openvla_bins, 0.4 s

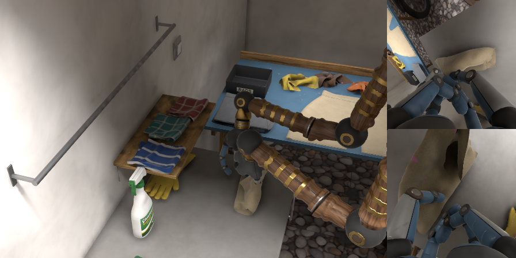R 176 171 1901, -7 98 18, -94 -13 31, 51, tips 0 -35 174, -25 0 113, 0 35 179, 16 0 150. L 226 157 1748, 18 41 90, 15 89 -44, 0, tips 0 6 175, -25 0 113, 0 -13 179, 16 0 150. Base. Camera 2206, -1 -81 -59

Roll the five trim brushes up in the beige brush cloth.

128 128 128 128 128 128 68 128 128 128 128 128 128 128 128 128 128 128 128 128 128 128 128 128 128 0 128 128 128 128 128 128 128 128 128 128 128 128 128 128 128
